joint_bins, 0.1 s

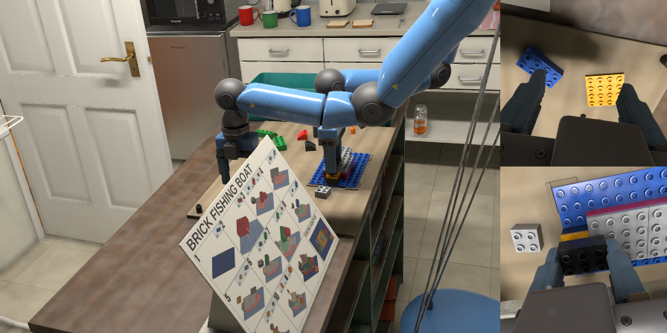R joints -39 12 93 0 -105 46, 416 52 932, 0 0 -100, -13 -99 0, 47. L joints 0 31 70 0 -102 83, 619 215 971, 0 0 -100, 99 -13 0, 78. Torso joints 793. Base. Camera 228 1400 1657, 26 -85 -46, -96 -24 -11

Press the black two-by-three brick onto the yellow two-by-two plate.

128 128 127 128 129 128 100 128 128 128 128 128 128 211 128 128 128 128
